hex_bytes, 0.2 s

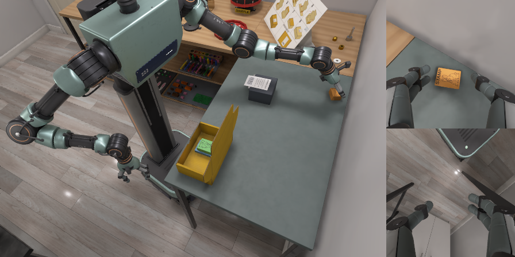R -362 971 456, 2 99 -10, 98 0 22, 67, tips 0 -43 146, 12 41 147, -12 42 147. L 583 882 818, 59 81 2, 3 0 -100, 77, tips 0 48 145, 12 -46 147, -12 -47 147. Base. Camera 1764, -9 81 58, 99 11 0

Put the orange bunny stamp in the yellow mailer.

80080080080080080077580080080080080080080080080074E7C08C874A8008FF62E800800800800800800800811800800800800
